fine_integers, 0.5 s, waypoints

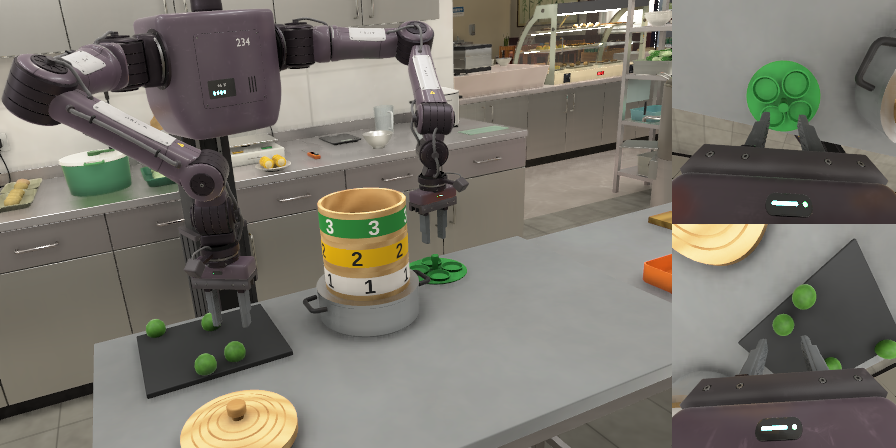R 422 -226 92, 0 0 -100, -78 -63 0, 48. L 428 328 95, 0 0 -100, -11 -99 0, 40. Base. Camera 1291 -611 584, -76 57 -33, 62 78 -8
42216,-22601,9211,-28362,13492,75,4778,42793,32778,9531,31324,-1663,-16,3972,0,0,0

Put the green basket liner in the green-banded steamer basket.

42785,-23124,7137,-28360,13479,74,4778,42900,32671,7129,31328,-1675,11,3972,17,20,-2
